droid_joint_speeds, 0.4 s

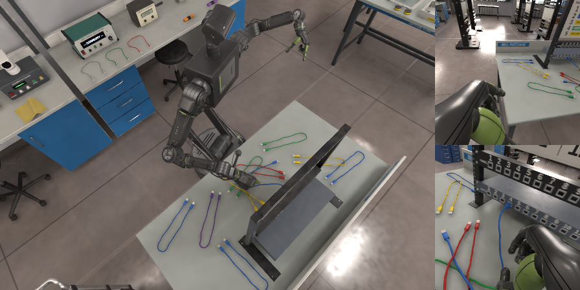R joints -3 54 8 108 69 -62 20, 442 -351 112, 2 42 -91, 100 -5 0, 14, tips 17 26 106, 17 67 107, 6 43 75, -10 40 66, -21 39 60. L joints -26 65 54 103 114 -87 5, 332 421 288, -11 -63 -77, -99 17 1, 72, tips 15 12 123, 16 -105 124, 6 -44 75, -10 -40 67, -21 -39 60. Torso joints 451. Base. Camera 604 -819 1322, -30 40 -87, 85 52 -6

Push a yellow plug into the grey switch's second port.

[0.11, 0.11, -0.07, -0.32, 0.60, -0.18, -0.99, 0.85, 0.000, 0.000, 0.000, 0.000, 0.000, 0.000, 0.000, 0.000, 0.000, 0.000, 0.000, 0.000, 0.000, 0.000, 0.000, 0.00, 0.00, 0.00, 0.00, 0.00, 0.00, 0.00, 0.25, 0.000, 0.000, 0.000, 0.000, 0.000, 0.000, 0.000, 0.000, 0.000, 0.000, 0.000, 0.000, 0.000, 0.000, 0.000, 0.000, 0.000, 0.000, 0.000]
